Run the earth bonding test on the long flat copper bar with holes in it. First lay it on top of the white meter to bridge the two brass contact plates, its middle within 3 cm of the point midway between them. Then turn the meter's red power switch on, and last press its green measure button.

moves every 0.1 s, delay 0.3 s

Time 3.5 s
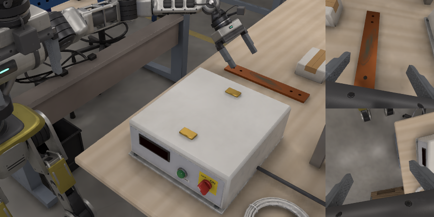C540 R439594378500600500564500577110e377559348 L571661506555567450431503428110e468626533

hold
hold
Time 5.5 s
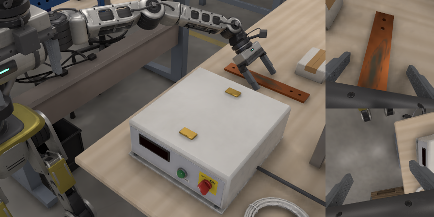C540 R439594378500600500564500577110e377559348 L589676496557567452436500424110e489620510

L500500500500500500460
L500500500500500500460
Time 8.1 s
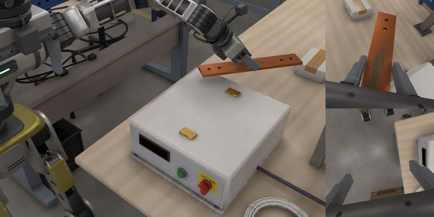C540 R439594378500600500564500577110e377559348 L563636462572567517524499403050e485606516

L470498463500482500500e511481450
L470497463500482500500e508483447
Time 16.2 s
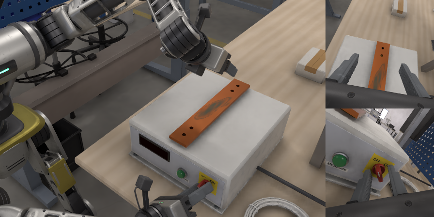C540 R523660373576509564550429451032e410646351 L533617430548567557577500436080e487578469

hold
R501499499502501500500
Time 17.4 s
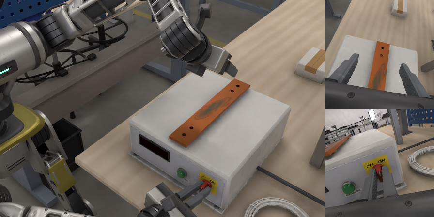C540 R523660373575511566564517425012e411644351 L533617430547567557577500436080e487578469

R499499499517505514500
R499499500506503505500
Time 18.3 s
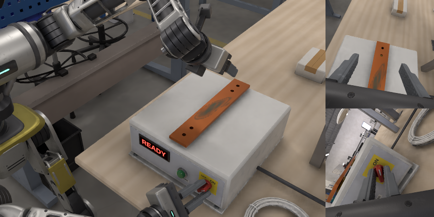C540 R523660373576508565541571443022e411646351 L533617430547567557577500436080e487578469

R496500496498498498500
R492500493494497495500
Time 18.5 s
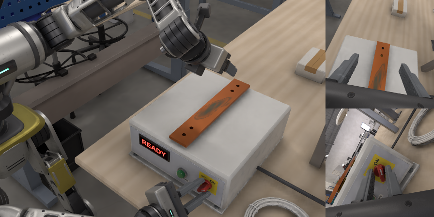C540 R523660373576509564540572443022e410646350 L533617430548567557577500436080e487578469

R486501491490494492500
R481502497488492490500
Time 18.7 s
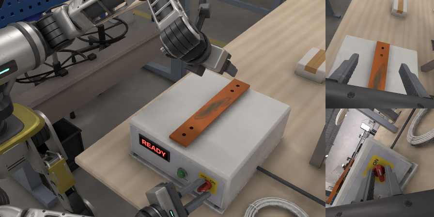C540 R522660373576509564540571443022e410646350 L533617430548567557577500436080e487578469

R478504508487492489500
R477505518487492489500
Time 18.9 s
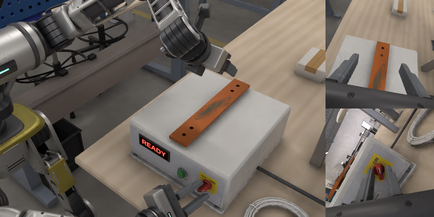C540 R521660371575509565544568441022e409646349 L533617430548567557577500436080e487578469

R478505522487492490500
R481504520489493492500
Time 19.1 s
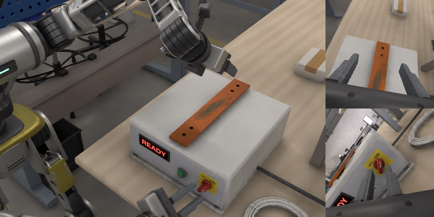C540 R518660370573510568550561438022e407647347 L533617430548567557577500436080e487578469

R487504515493495494500
R493502508496497496500
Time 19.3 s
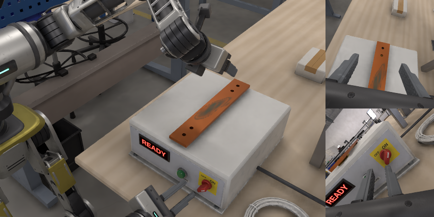C540 R513661373569511571558550436022e403650344 L533617430547567557577500436080e487578469

R497501503
hold
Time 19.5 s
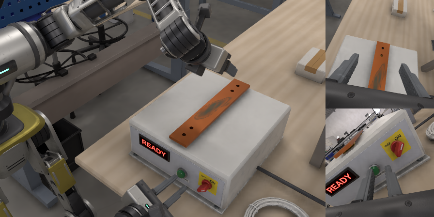C540 R508663378566513574566538435022e400652342 L533617430547567557577500436080e487578469

hold
hold
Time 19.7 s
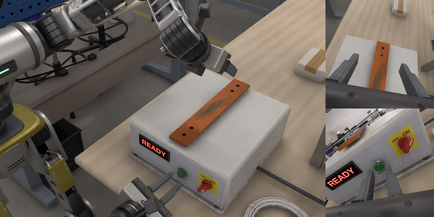C540 R506663380564514575569534436022e399653342 L533617430547567557577500436080e487578469

R501499501500499500478
R503499503
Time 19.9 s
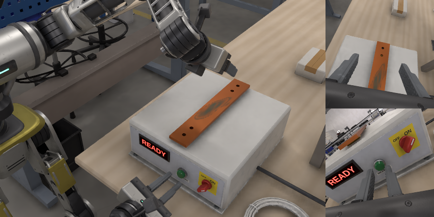C540 R506663381564514576569533436022e398653341 L533617430548567557577500436080e487578469

R505500505
R506501508
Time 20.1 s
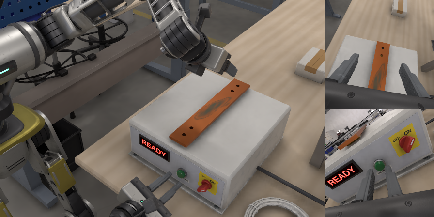C540 R506663381564514576569533436021e399653342 L533617430548567557577500436080e487578469

R507500509
R507500508
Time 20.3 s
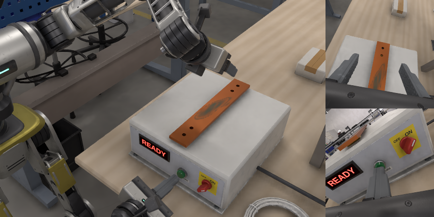C540 R507663381563514576569533436000e399653342 L533617430548567557577500436080e487578469

R505500506
R503500504
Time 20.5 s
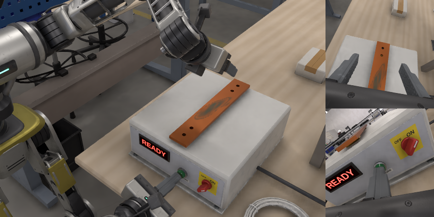C540 R508663383563514576569533436000e401653343 L533617430548567557577500436080e487578469

hold
R502500503
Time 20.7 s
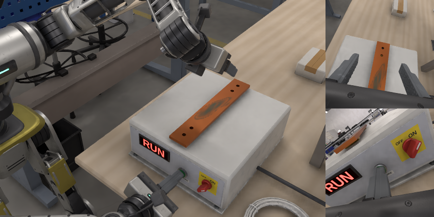C540 R509663385563514576569533436000e402652345 L533617430548567557577500436080e487578469

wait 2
R498500498500500500540
R493499491500500500540
R484495480500500500540e483498481
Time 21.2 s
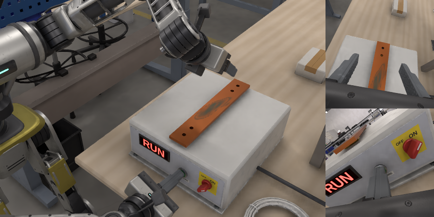C540 R510663385563514576569533436000e403652345 L533617430548567557577500436080e487578469

R476490471500500500530
R473485468
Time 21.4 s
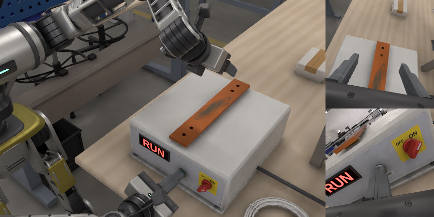C540 R509663384563514576569533436013e402652345 L533617430548567557577500436080e487578469

R475482471
R482484478
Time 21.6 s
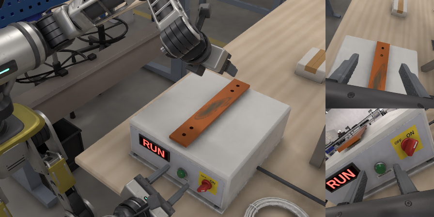C540 R506662381564514576569533436053e399652341 L533617431547567557577500436080e487578469

R488490486
R495495494
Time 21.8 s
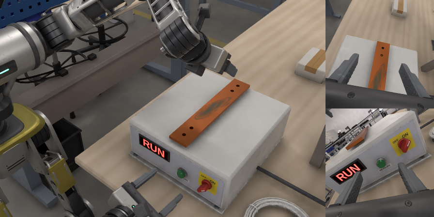C540 R500659374564514576569533436070e393652336 L533617430548567557577500436080e487578469

R499498498
hold
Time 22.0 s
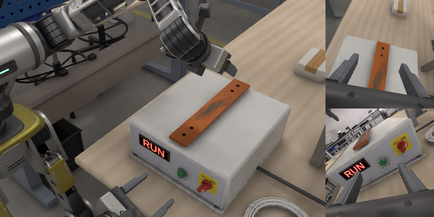C540 R496656369564514576569533436070e389650332 L533617430548567557577500436080e487578469

hold
hold
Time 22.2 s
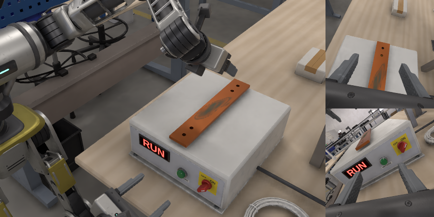C540 R495655367564514576569533436070e388650331 L533617430548567557577500436080e487578469

hold
hold
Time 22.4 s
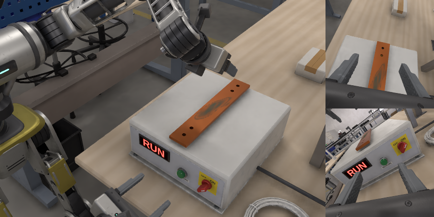C540 R495654367563514576569533436070e388650331 L533617430548567557577500436080e487578469

hold
hold
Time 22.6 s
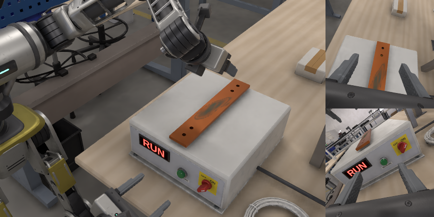C540 R495654367563514576569533436070e388650331 L533617430548567557577500436080e487578469

hold
hold
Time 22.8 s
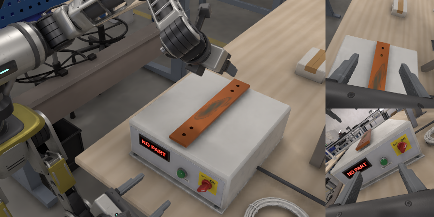C540 R495654367563514576569533436070e388650331 L533617430548567557577500436080e487578469

hold
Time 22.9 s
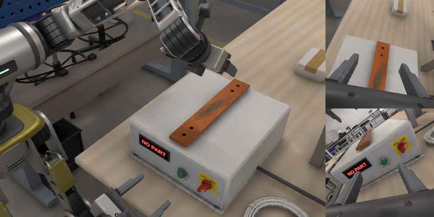C540 R495654367563514576569533436070e388650331 L533617430548567557577500436080e487578469

hold
hold
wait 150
done
